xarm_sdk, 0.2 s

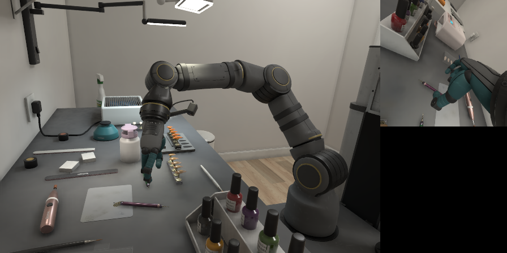R 488 -8 825, -1 1 -100, 43 90 0, 35, tips 13 7 93, 13 72 94, 5 37 63. Base. Camera 562 469 1093, -28 -91 -31, -96 28 4
arm.set_servo_cartesian([488.4, -8.2, 824.8, 179.8, -0.7, 154.3])
arm.set_gripper_position(368)
arm.move_thumb(12.8, 6.8, 93.1)
arm.move_index(12.6, 71.8, 94.0)
arm.move_middle(5.0, 36.7, 62.6)
base.move(0.0, 0.0, 0.0)

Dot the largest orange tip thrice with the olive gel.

arm.set_servo_cartesian([436.4, -6.5, 848.5, 180.0, -0.3, 142.4])
arm.set_gripper_position(372)
arm.move_thumb(12.7, 6.1, 93.2)
arm.move_index(12.8, 71.9, 94.0)
arm.move_middle(5.6, 36.6, 62.7)
